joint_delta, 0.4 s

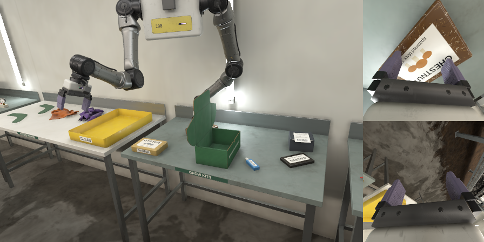R joints 22 -5 15 99 -26 -99 -79, 536 -354 435, 23 -34 -91, 80 -47 38, 94. L joints -16 18 -98 65 -34 -54 106, -138 98 55, 15 -3 -99, -22 -98 0, 91. Torso joints 742. Base. Camera 1422 249 710, -92 -17 -36, -14 99 -9

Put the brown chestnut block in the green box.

R500499500500500499500500 L511446492483523478429501 B500500500
